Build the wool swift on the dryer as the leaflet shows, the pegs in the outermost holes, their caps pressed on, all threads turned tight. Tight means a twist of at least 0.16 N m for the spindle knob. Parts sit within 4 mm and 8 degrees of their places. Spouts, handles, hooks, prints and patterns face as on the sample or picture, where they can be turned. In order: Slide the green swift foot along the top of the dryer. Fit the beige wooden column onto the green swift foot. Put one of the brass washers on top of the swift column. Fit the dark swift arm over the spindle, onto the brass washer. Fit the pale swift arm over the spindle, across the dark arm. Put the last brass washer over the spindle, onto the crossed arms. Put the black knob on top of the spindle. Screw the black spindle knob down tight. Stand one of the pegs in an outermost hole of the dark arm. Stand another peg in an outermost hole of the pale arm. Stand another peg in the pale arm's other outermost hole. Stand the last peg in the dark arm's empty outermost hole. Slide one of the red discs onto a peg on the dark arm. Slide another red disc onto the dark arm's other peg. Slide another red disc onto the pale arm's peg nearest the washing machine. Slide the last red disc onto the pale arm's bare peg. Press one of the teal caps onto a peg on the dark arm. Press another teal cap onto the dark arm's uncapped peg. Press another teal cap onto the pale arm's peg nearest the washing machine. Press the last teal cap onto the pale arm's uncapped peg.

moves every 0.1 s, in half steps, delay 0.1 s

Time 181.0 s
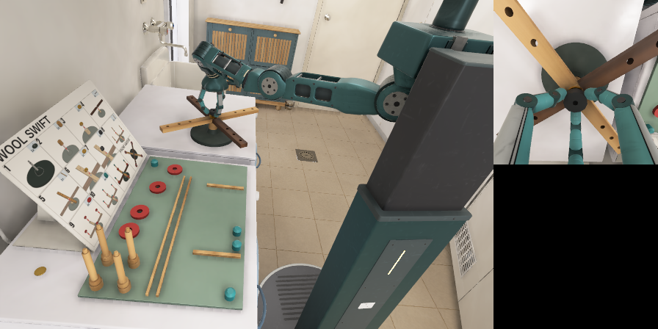C536 R481630507500600500450500413034t500474653i522513653m478512653e530578460

Rt500498500i502501500m498501500
R500500500500498500500t500497500i503502500m498501500
R500500500500482500500i502501500
R500500500500462500500t500499500i502501500m498501500
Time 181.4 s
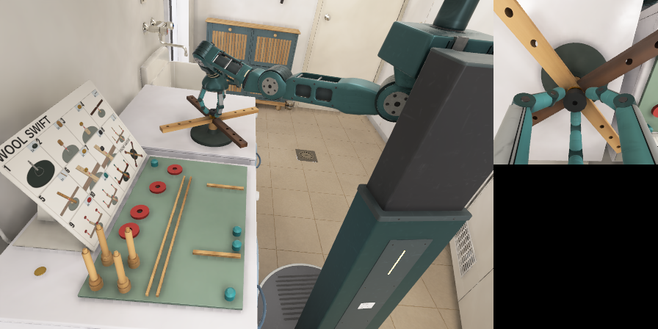C536 R481630507500600500451500413039t500471653i524514653m476514653e530579460

R500502500500440500500
R501500501500424500500t500503500i498499500m503498500
R503500500500416500500t500506500i495497500m505497500
R501500501500418500500
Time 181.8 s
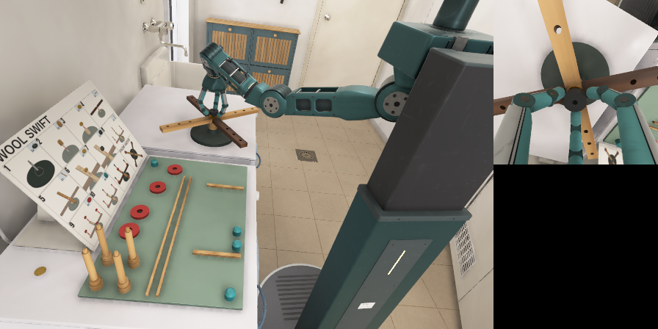C536 R481630507500600500493500400038t500472653i524514653m477513653e533593459

R500500500500444500500t500500499i495497500m505497500
R500502500t500502499i499499499m503499499
R500502500500512500500t500508497i492495496m509495496
R500502500500538500500t500514495i485491492m516491491
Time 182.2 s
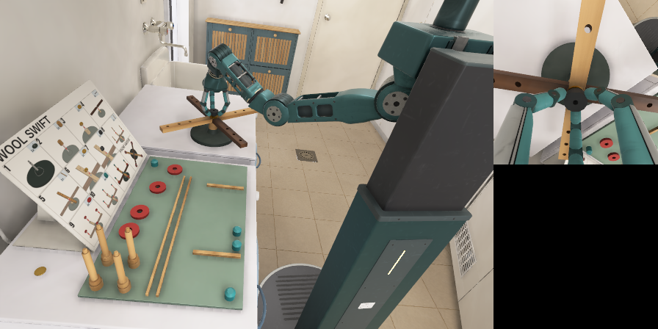C536 R481630507500600500525500403033t500474652i522512653m479512653e537600459

R500502500500562500500t500517494i480488490m521488489
R501500499500576500500m520489489
R501500499500574500500
R501500499500566500500t500515493
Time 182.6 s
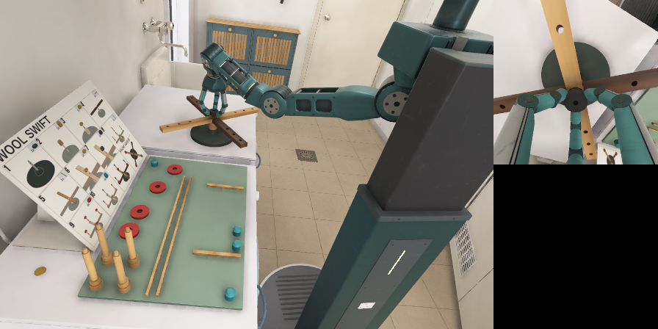C536 R481630507500600500481500402030t500476652i520512652m480511652e534593459

R501500499500558500500m519489490
R501500499500538500500
hold
hold
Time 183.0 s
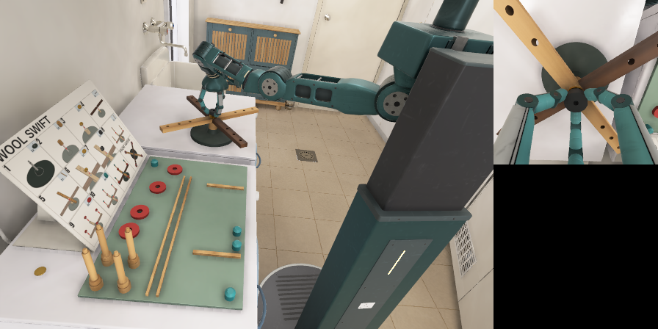C536 R481630507500600500450500413030t500476652i521512652m480511652e530579460

hold
Rt500508497i490494496m510495496
R500498497t500499500i499500500m501500500
Ri501500500m499500500
R501498499t500499500i501501500m499501500
Rt500499500i502501500m499501500
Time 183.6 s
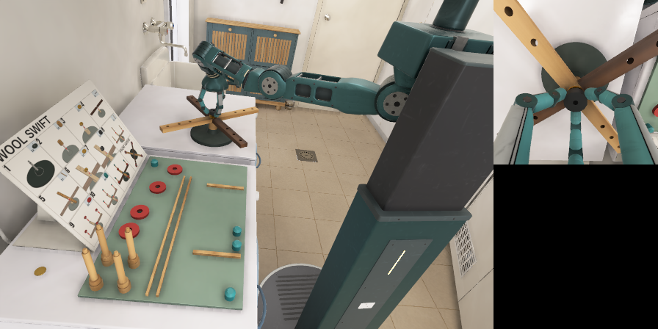C536 R481630507500600500450500413034t500474652i522513653m479512653e530578460

Rt500498500i502501500m498501500
Rt500497499i503502499m497501499
Rm498501499
Rt500499500i501501500m498501500
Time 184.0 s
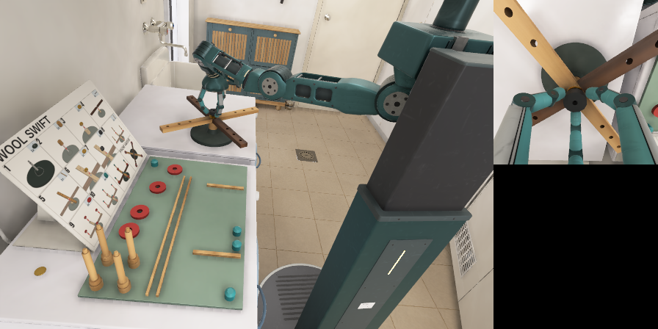C536 R481630507500600500450500413039t500471652i524514652m476514652e530579460

hold
R501498501
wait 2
R500500500i501500500
R500500500500490500500
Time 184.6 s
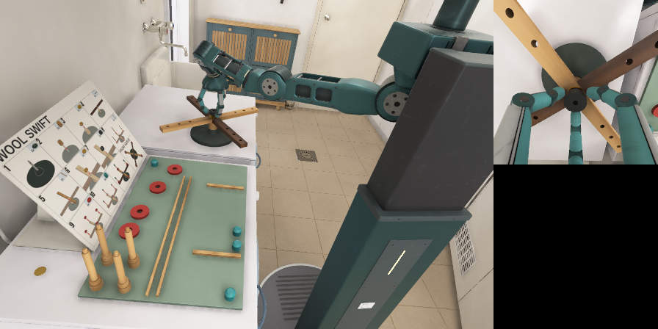C536 R481630507500600500450500413041t500471652i525514652m475514653e530579460

R500500500500472500500
R500500500500446500500t500505500i496498500m505497500
R500500500500422500500
R503502500500428500500t500505500i496498500m505497500
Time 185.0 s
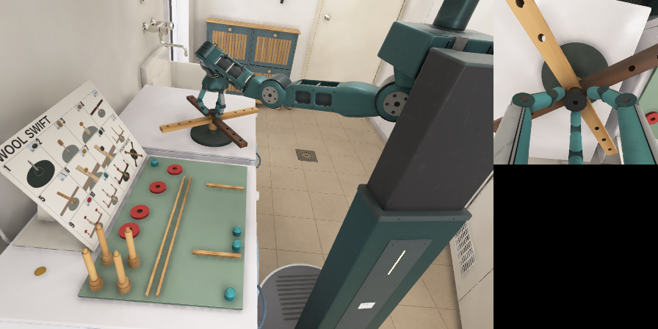C536 R481630507500600500468500405040t500472652i525514652m476514653e532587459

R503502500500460500500t500499500i499499500m505497500
R500502500t500503499i496498499m505497498
Rt500509496i489494495m513492493
R500502500500510500500t500514494i484490492m518490490
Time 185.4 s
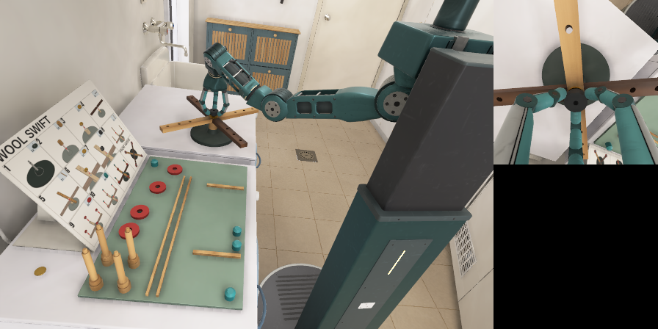C536 R481630507500600500500500400034t500474653i522513652m479512653e535596459

R500502500500524500500
R500500500500532500500
R500500500500534500500t500514494i483490491m519489490
R500500500501528499500t500516494i480489490m521488489
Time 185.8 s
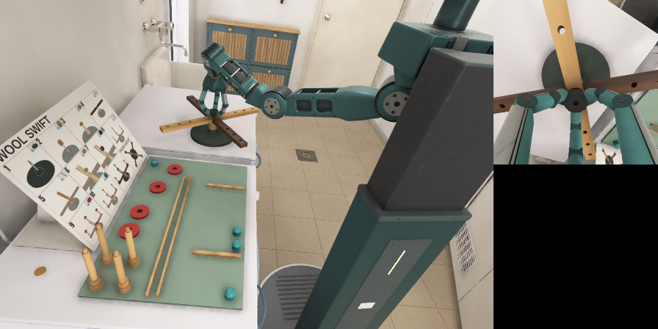C536 R481630507500600500487500401031t500476652i521512652m480512652e534593459

R500500500501516499500t500517493i478488489m523487487
R501500499500506500500
hold
Ri479488488
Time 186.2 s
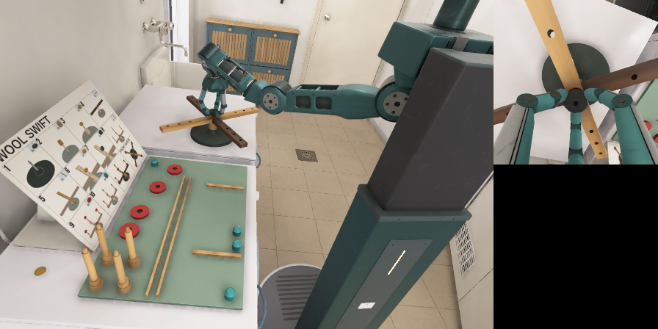C536 R481630507500600500475500403030t500477652i521512652m480512652e533590459

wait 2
Rt500513495i484491492m518490491
Rt500504499i494497498m506496498
Rt500499500i501500500m499500500
Rt500499500
Rt500498500i502501500m499501500
Rt500498500i502501500m499501500
Rt500497500i503502500m498501500
Ri501501500
Ri501501500m497501500
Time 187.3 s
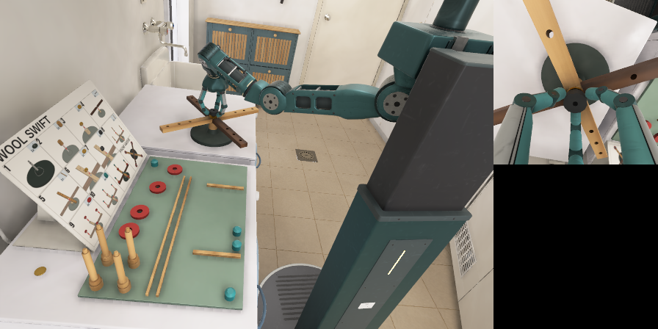C536 R481630507500600500474500403038t500472652i524514652m477513653e533590459

hold
Ri501501500
Rt500499500
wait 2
R500500500500480500500
R500500500500458500500t500503500i498499500m503498499
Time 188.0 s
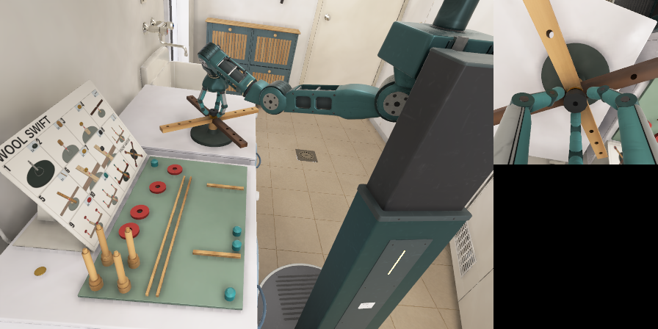C536 R481630507500600500475500403042t500470652i525515652m475515653e533590459

R500500500500432500500t500505500i497498500m505497499
R500500500500420500500m505497500
R500500500500442500500t500505500i497498500m504498500
R501500501500480500500t500499500i497498500m499500500
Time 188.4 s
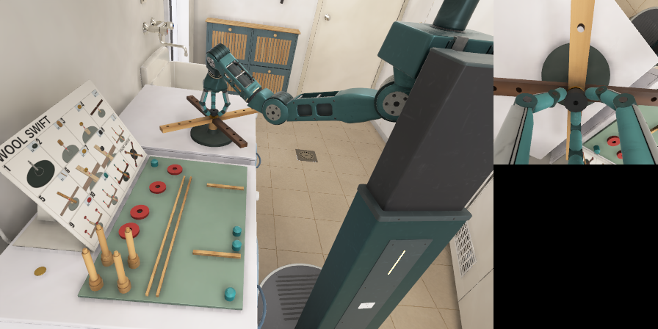C536 R481630507500600500522500402035t500475653i523513652m478513653e536599459

R501500501500516500500t500499500i496498501
R500500500500540500500t500506498i494496498m509495497
R500500500500562500500t500512496i488493494m515491494
R500500500500576500500
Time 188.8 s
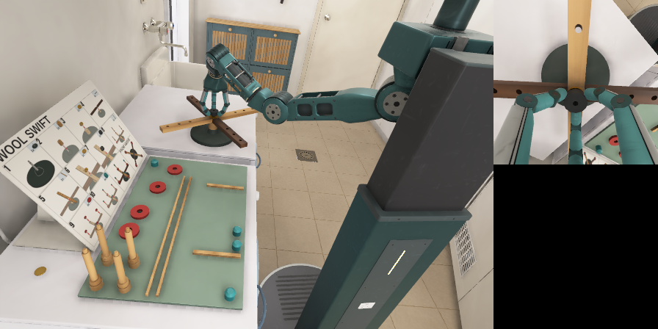C536 R481630507500600500508500400032t500475652i521512653m478512652e536598459

R501500499500574500500t500512495i486492493m514492493
R500500497500568500500t500512494i483490491m516491492
R500498497500558500500t500514494i481489490m518490491
R499498499500536500500t500515493i481489489m521489489
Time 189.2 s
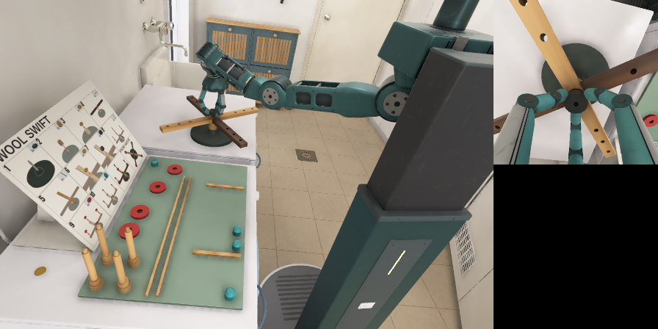C536 R481631507500600500460500408030t500477652i520512652m479512652e532586460

Ri481489490m521489489
Rm519490490
Rt500517493i482489491
Rt500512495i487492494m513493494
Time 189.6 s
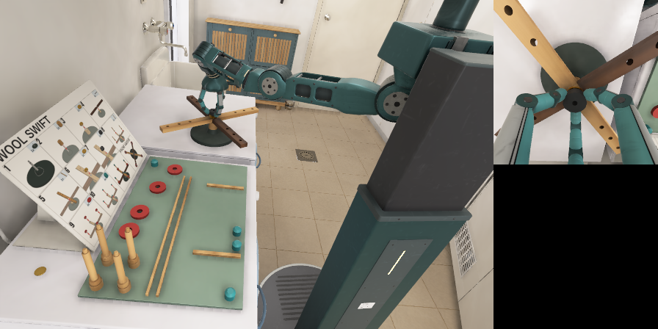C536 R481630507500600500451500413030t500475652i520512651m481511652e530578460

Rt500504499i496498499m504498499
Rt500499500i501500500m499500500
Rt500499500i501501500
R501500501500502500500t500498499i501501499m499501499
Rt500498499i501501499m498501499
Rt500497500i502501500
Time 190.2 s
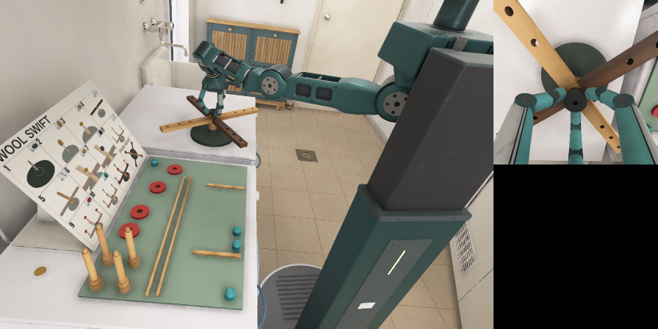C536 R481630507500600500450500413035t500473652i523513652m479512652e530578460

Rt500499500m498501500
hold
Rm498501500
Rt500499500
Rm498501501
Ri501501501
R500494497t500502501i498499501m502499501
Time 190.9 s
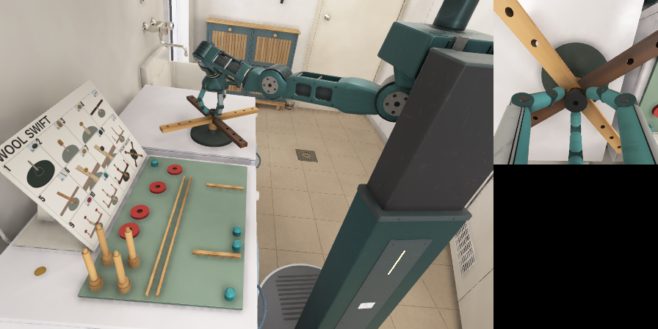C536 R481630507500600500450500413041t500471652i524514652m475514652e530578460

R497470494500498500500t500504500i496498500m504498500
R486450483500492500500t500504500i495497500m505497500
R463452455500480503500t500505500i495497500m505497500
R443466427498468504500t500505500
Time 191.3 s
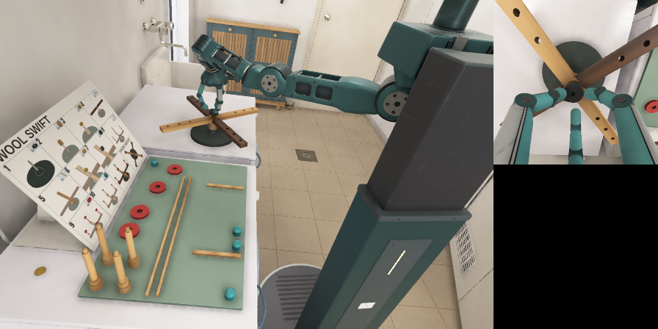C536 R479624505500600500453500412033t500474652i521512653m479512653e529576460

R435478410497462503500t500502500i497498499m503498499
R435480407500462503500t500507497i490494495m510494495
R441484408500462503500t500501500i500500499m501500500
R445486406498460504500i502501501m498501501
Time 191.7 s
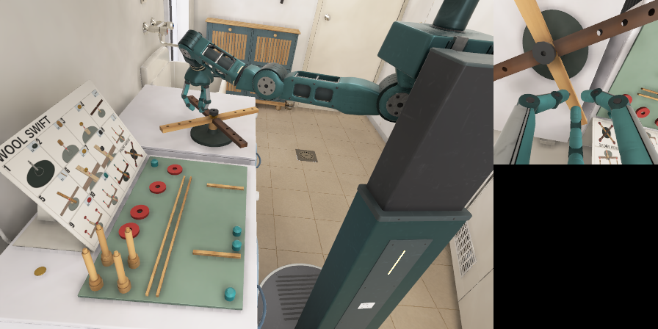C536 R466619487498600499478499403018t500481651i514508650m486508650e525575450

R448490404498460504500
R451496401500462503500
R455500397500462503500
R458502397501462504500
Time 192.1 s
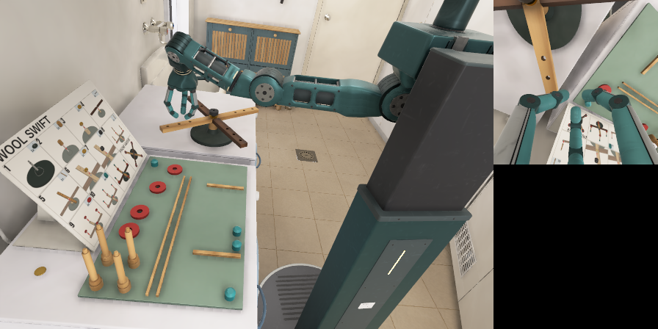C536 R455617467496600498505498400025t500479652i518510652m482510652e522575439

R462502396501462504500
R467500394501462504500
R470500391501460504500
R474502390501462504500
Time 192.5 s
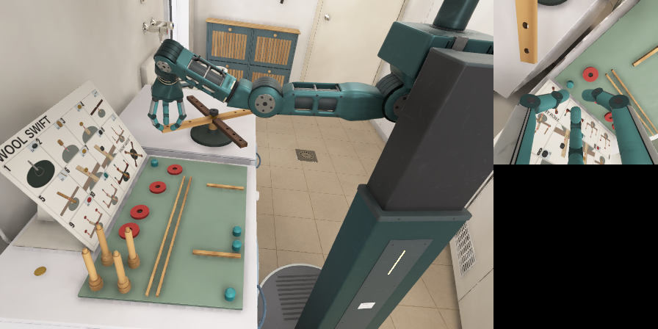C536 R448618445494600498532500405025t500479652i518510652m482510652e520578427

R477500390501462504500
R481500389501462504500
R487498389503462506500
R489498386501462507500
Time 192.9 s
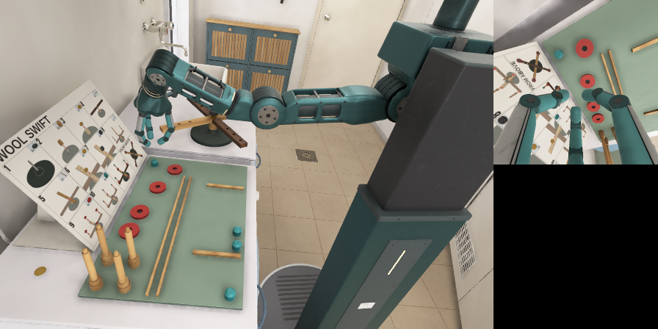C536 R443618422492600497557502418025t500479652i518510652m482510652e520580415

R494500388501464507500
R497498388503464506500
R502498388503464506500
R506498387503464506500
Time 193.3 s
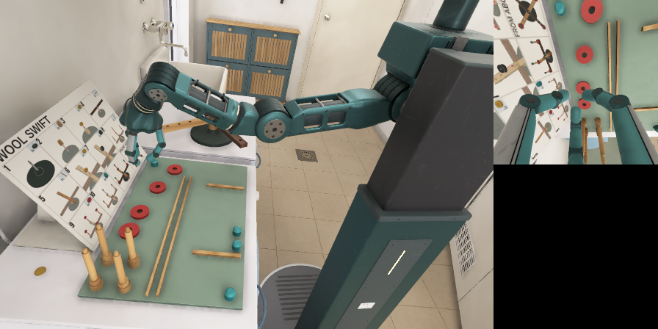C536 R442617399489599497576507436025t500479652i518510652m482510652e522583404

R509498387503464509500
R513496389503464509500
R518498387503464509500
R520498390503464509500
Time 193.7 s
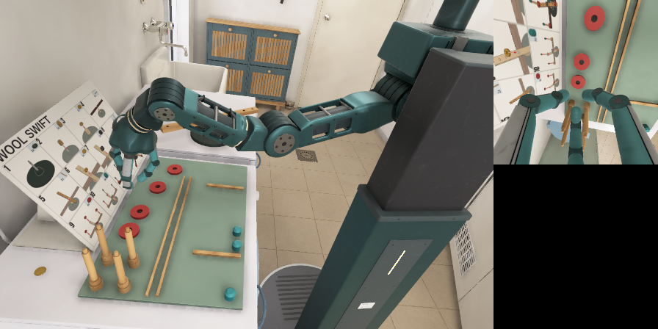C536 R444617376484599496590512457025t500479652i518510652m482510652e526585393

R525498392503464509500
R527496395503468509500
R527496412501472507500
R519498436503480506500
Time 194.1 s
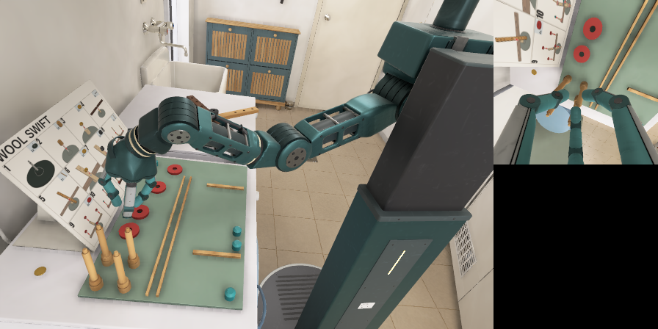C536 R448616354480598494596519480025t500479652i518510652m482510652e531588383

R511500468500490503500
hold
hold
R500498503500500500500
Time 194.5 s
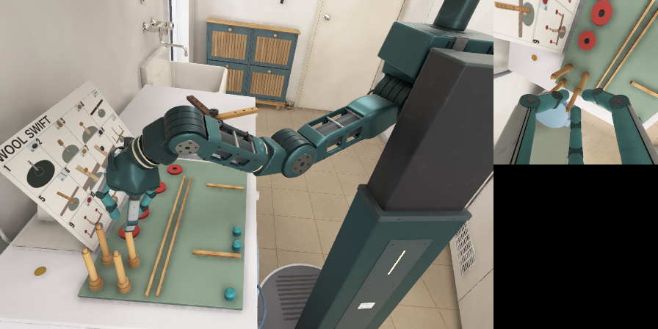C536 R450616348478597493597521487025t500479652i518510652m482510652e533589379

hold
R500504500
R499524499
R499546499
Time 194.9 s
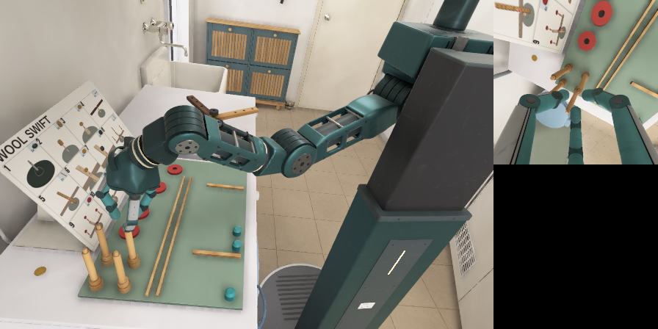C536 R450617348478597493597521487025t500479652i518510652m482510652e533589379

R500562500
R500566500t500503500i498499500m502499500
R501552501t500504500i496498500m504498500
R501534501t500505500
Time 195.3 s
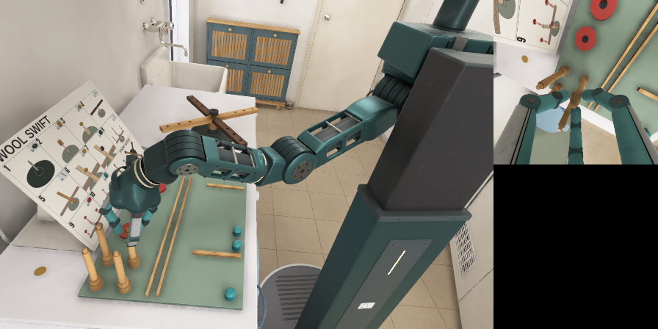C536 R450629347479597493597520487023t500480652i517510652m483510652e535595380

R500516500t500505500i496498500m504498500
R500506500t500504500i496498500m504498500
Rt500505500i496498500m504498500
Rt500505500i496498500m504498500
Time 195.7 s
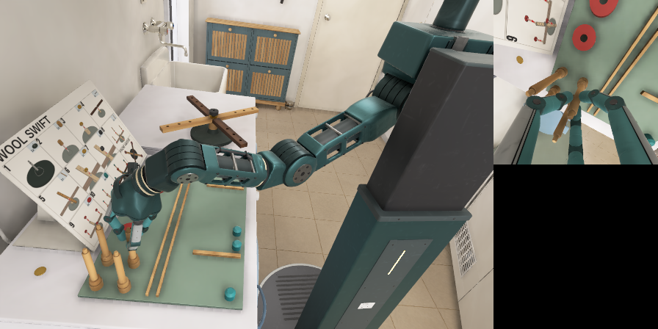C536 R450632348478597493597521487013t500486652i513507653m487508653e535597381

Rt500507497i491495495m509495495
Rt500518488i476486482m524486482
Rt500529479i464479467m536479467
Rt500530477i463479464m537479464
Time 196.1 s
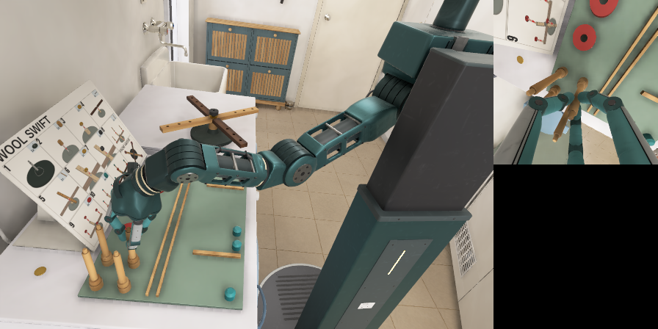C536 R450632348478597493597521487008t500489652i511506652m489506652e535597381

R500494500t500529478i464479465m537479465
R500476500t500529479
R497458508
R487450539500504500500
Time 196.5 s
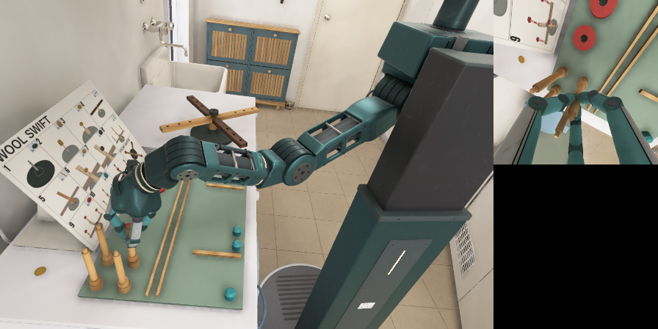C536 R450629348479597493597520487007t500490651i510506651m489506651e535596381

R476452574500510497500
R470460599500512497500
R472470611500512497500
R478476614500512497500
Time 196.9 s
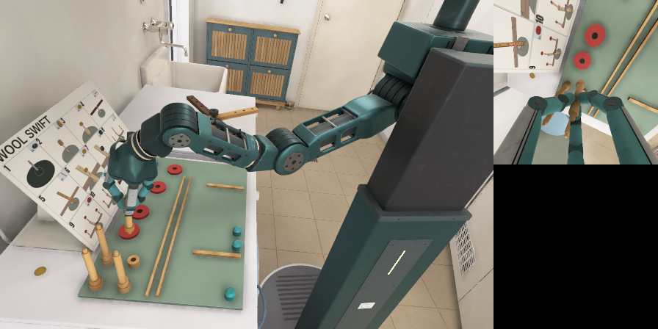C536 R446620363479598494596519481006t500490651i510506651m489506651e531593386

R481476614500512497500
R485474616500512497500
R489474617501512499500
R495476617501512499500
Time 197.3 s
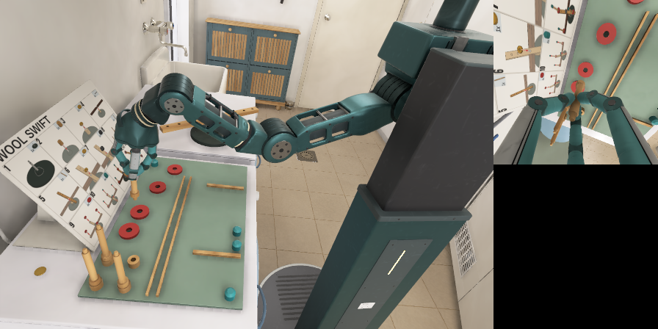C536 R442615387481598496595517473006t500490651i510506651m489506651e527593398

R500478617500512497500
R505476616500512497500
R508474616501510499500
R513476616501510499500
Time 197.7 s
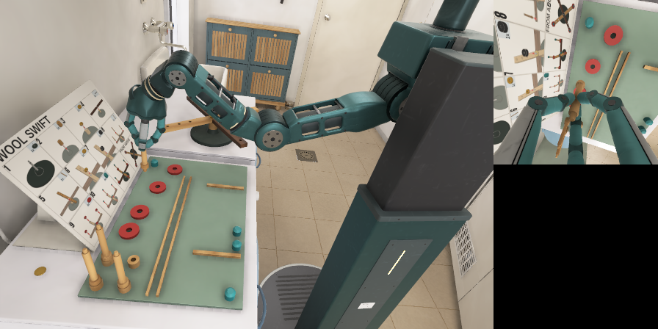C536 R442611411482598498592516465006t500490651i510506651m489506651e524593410

R518478612501510499500
R518480595501508499500
R515486568501506499500
R509492536
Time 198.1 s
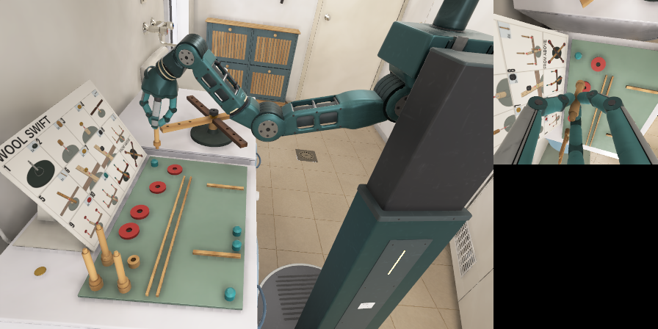C536 R445606432482598499590516460006t500490651i510506651m489506651e524593422

hold
hold
hold
B500500498
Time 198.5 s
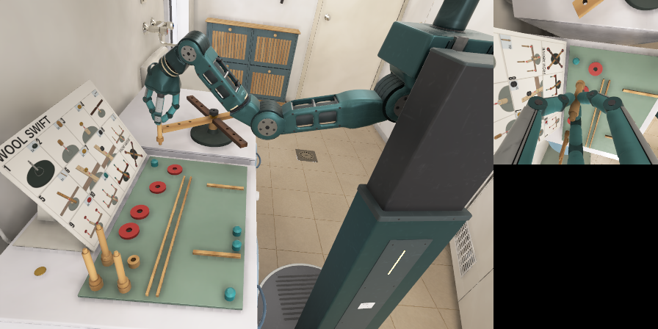C536 R446606435483598500590516459006t500490651i510506651m489506651e524593425

B500500487
B500500470
R501498504 B500500454
R503498506i463480466m537480465 B500500451
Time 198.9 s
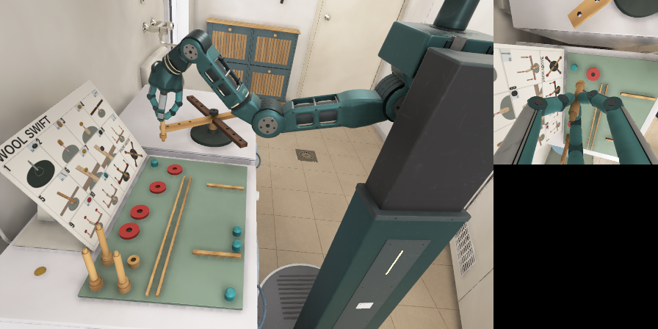C536 R448606443483599501587516454006t500490651i510506651m489506651e525593427

Ri463480466m537480465 B500500459
Ri463480466m537480465 B500500478
R499500496i463480466m537480465 B505500494
R497500494i463480466m537480465 B516500502
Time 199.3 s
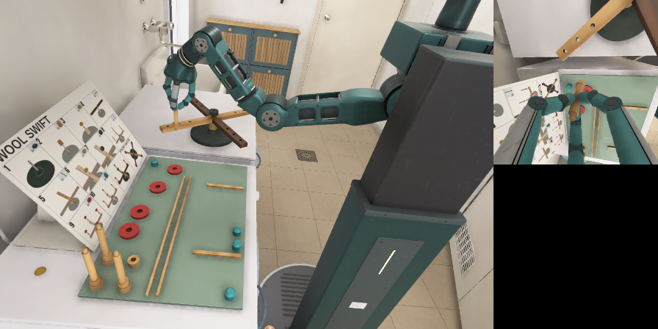C536 R454606459483598502583516446006t500490651i510506651m489506651e528593437

R499502499t500528480i463480466m537480465 B532500502
Ri463480466m537480465 B545500502
R502502514i463481466m537480465 B555500503
Ri463481466m537480465 B562500502
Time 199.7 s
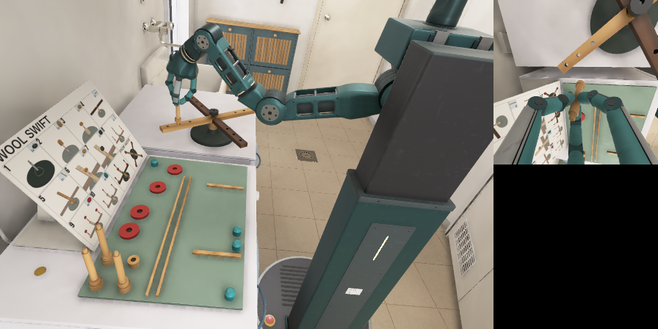C536 R454606472483598503583516446006t500490651i510506651m489506651e529593448

Ri463481466m537480465 B565500502
Ri463481466m537480465 B564500501
Ri463481466m537480465 B559500501
Ri463481466m537480465 B550500501
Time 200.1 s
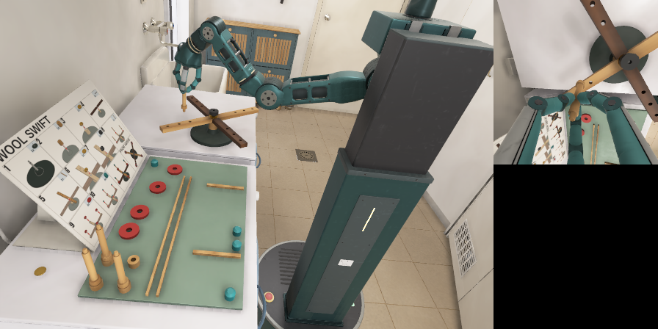C536 R454606498483598502583516446006t500490651i510506651m489506651e529593473

Ri463481466m537480465 B539500500
Ri463481466m537480465 B525500500
Ri463481466m537480465 B511500500
Ri463481466m537480465
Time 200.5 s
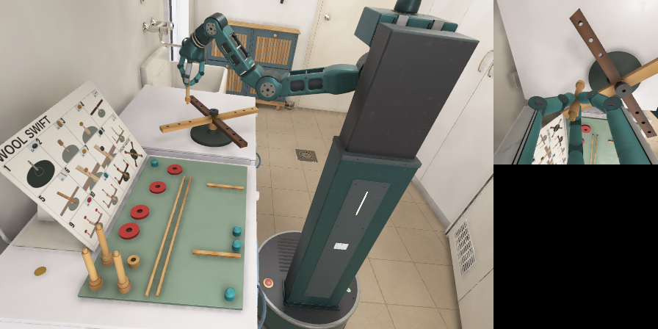C536 R454606513483599502583515446006t500490651i510506651m489506651e530593491

Ri463481466m537480465
Ri463481466m537480465
Ri463481466m537480465
Ri463481466m537480465
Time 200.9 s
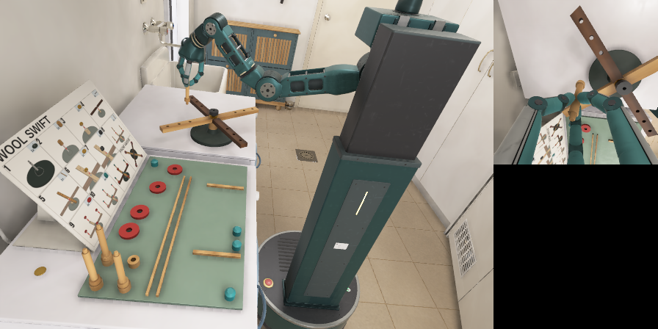C536 R454606511483598503583516446006t500490651i510506651m489506651e529593490

Ri463481466m537480465
Ri463481466m537480465
Ri463481466m537480465
Ri463481466m538480465
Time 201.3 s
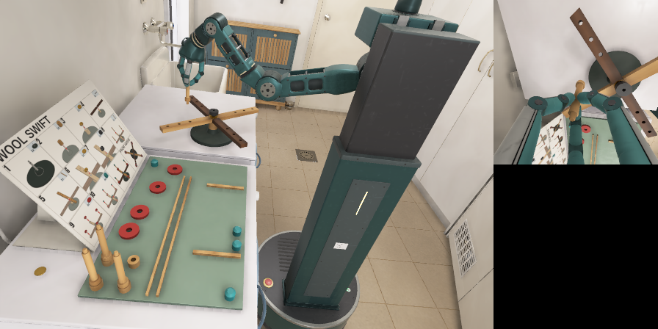C536 R454606512483598502583516446006t500490651i510506651m489506651e530593491

Ri463481466m538480465
R497500514500502500500i463481466m538480465
R489502538500508500500i463481466m538480465
R485504566499512499500i463481466m538480465
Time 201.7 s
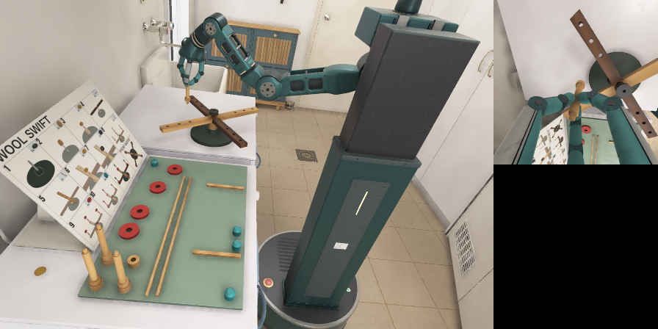C536 R454606514483598503582516445006t500490651i510506651m489506651e530593491

R484508589499516499500i463481466m538480465
R488510601497518500500i463481466m538480465
R492510603497518500500i463481466m538480465
R500510591500516500500i463481466m538480464
